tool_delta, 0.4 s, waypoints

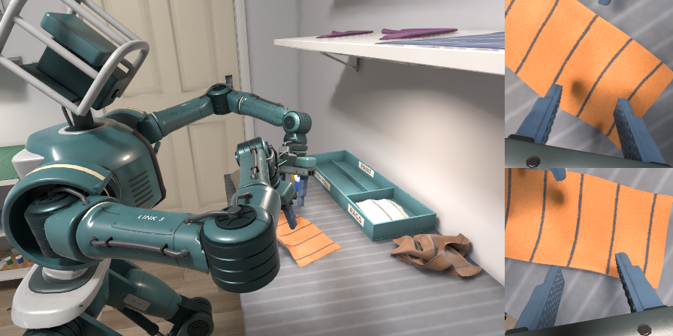R 40 426 674, 26 93 25, 79 -6 -61, 53. L 74 430 781, -14 95 -28, -79 7 61, 53. Base. Camera 498, -3 39 92, 100 7 0

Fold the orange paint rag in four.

R515479529494498538500 L498464525482501534500
